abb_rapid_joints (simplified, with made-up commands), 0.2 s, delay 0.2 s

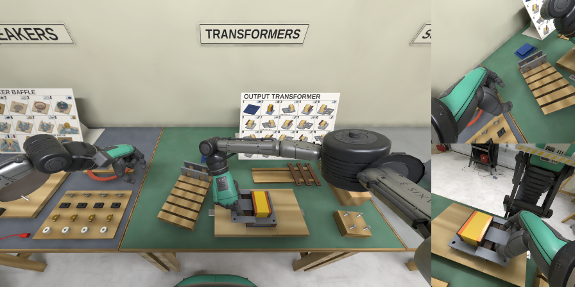R joints 75 13 -102 75 103 -106 -105, 342 -82 65, 0 -42 -91, -100 2 -1, 20, tips 15 23 124, 16 70 125, 6 45 63, -10 43 56, -22 42 51. L joints -10 76 0 131 62 -52 31, 397 244 169, -4 -17 -98, -97 26 -1, 26, tips 15 -18 125, 15 -75 126, 6 -43 74, -10 -40 66, -22 -39 60. Torso joints 343. Base. Head 0 42. Camera 101 0 584, 72 0 -70, 0 -100 0
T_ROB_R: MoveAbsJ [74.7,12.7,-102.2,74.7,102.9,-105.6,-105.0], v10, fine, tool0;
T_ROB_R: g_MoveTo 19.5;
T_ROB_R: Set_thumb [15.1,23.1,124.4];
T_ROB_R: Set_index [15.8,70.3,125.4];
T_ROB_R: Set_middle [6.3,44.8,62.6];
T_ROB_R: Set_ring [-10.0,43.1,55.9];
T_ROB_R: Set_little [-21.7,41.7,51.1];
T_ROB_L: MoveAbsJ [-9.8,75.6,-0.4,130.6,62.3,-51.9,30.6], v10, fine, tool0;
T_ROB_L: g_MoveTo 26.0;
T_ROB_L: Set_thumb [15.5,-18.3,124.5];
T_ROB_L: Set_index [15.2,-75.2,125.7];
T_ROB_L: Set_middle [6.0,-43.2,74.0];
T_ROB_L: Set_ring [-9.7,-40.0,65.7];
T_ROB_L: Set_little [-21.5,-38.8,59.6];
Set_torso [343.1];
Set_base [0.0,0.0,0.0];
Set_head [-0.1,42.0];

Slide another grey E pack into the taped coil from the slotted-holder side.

T_ROB_R: MoveAbsJ [76.0,14.4,-103.8,76.6,104.0,-104.6,-105.4], v40, fine, tool0;
T_ROB_R: g_MoveTo 4.6;
T_ROB_R: Set_thumb [17.6,41.9,119.5];
T_ROB_R: Set_index [17.9,52.5,120.4];
T_ROB_R: Set_middle [6.3,44.6,62.7];
T_ROB_R: Set_ring [-10.1,42.8,55.8];
T_ROB_R: Set_little [-21.1,40.9,51.7];
T_ROB_L: g_MoveTo 25.8;
T_ROB_L: Set_thumb [15.4,-18.5,124.5];
T_ROB_L: Set_index [15.1,-74.9,125.7];
T_ROB_L: Set_middle [5.8,-43.0,73.9];
T_ROB_L: Set_little [-21.4,-38.8,59.6];
Set_base [0.1,0.2,0.0];
